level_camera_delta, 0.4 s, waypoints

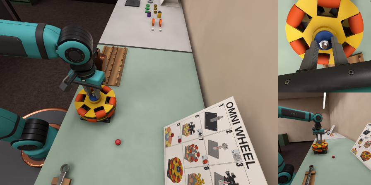R -160 462 336, 0 100 0, -97 0 26, 27. Camera 581, 4 80 60, 100 -5 0

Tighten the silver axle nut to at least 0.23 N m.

R500500500500383501500
